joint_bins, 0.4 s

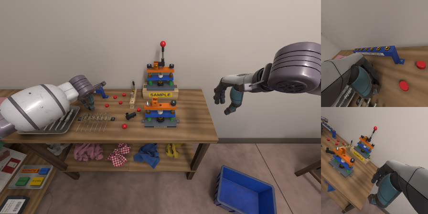R joints 130 74 -104 136 -120 65 -120, 586 -249 245, 0 0 -100, 99 17 0, 37, tips 21 30 153, 33 87 154, 9 87 155. L joints 80 54 -65 95 31 -84 90, 793 426 29, 2 2 -100, -65 -76 -2, 17, tips 21 -36 153, 34 -72 154, 8 -76 154. Torso joints 444. Base. Head 0 46. Camera 215 0 620, 69 0 -72, 0 -100 0

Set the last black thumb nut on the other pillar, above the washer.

128 128 128 128 128 128 128 80 128 128 128 128 128 128 128 128 128 137 123 125 154 129 106 132 5 128 128 128 128 128 128 128 128 128 128 128 128 128 128 128
